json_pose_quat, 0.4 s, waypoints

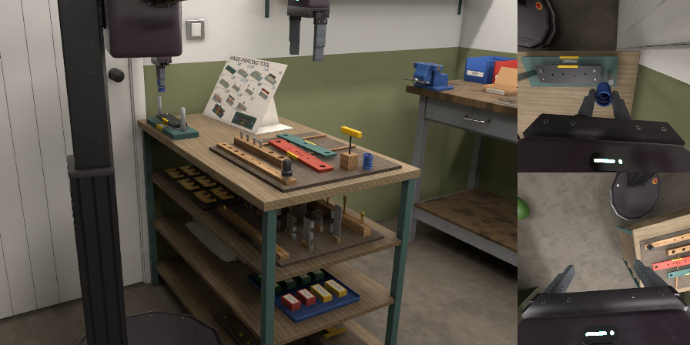R 339 -369 1237, 0 0 -100, 0 100 0, 110. L 220 765 997, 0 -1 -100, -9 100 -1, 30. Base. Camera -157 -1420 1361, 33 89 -33, 94 -34 1
{"right": {"position": [0.339, -0.369, 1.237], "rotation": [0.001, 0.000, -1.000, 0.000], "gripper": 0.110}, "left": {"position": [0.220, 0.765, 0.997], "rotation": [0.001, -0.045, 0.999, -0.004], "gripper": 0.030}, "base": [0.000, 0.000, 0.000]}

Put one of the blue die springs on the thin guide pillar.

{"left": {"position": [0.211, 0.781, 0.990], "rotation": [-0.001, -0.090, 0.996, 0.000], "gripper": 0.000}}
